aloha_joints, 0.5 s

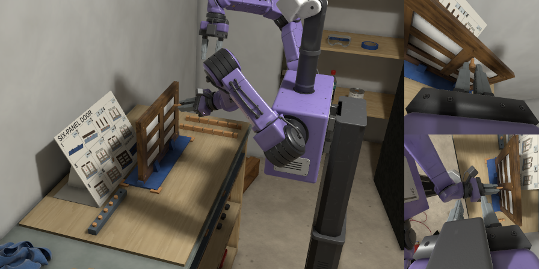R joints 156 43 61 100 3 -105 -6, 401 -124 1346, 0 34 -94, 100 0 1, 40. L joints 134 -10 57 110 -106 -80 7, 501 -116 1136, 92 -15 -37, 7 -85 52, 14. Torso joints 831. Base. Camera -21 1411 1924, 24 -84 -49, -96 -29 3
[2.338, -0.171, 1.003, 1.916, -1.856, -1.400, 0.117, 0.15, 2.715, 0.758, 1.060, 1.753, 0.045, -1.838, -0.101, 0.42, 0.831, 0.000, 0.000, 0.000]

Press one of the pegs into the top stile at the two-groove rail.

[2.244, -0.211, 0.899, 1.791, -2.037, -1.310, 0.081, 0.00, 2.715, 0.759, 1.060, 1.753, 0.045, -1.837, -0.101, 0.42, 0.831, 0.000, 0.000, 0.000]
